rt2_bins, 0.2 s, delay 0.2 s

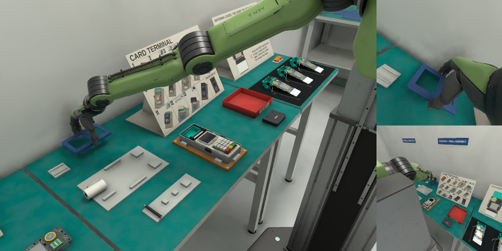R 469 -685 862, 0 0 -100, 10 -99 0, 78, tips 16 0 124, 24 93 126, 6 94 125, -10 43 56. Base. Camera 791 93 1443, -59 -57 -57, -70 71 0

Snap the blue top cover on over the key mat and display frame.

0 128 128 132 128 128 128 85 128 128 128 128 128 128 128 128 128 128 128 128 128 128 128
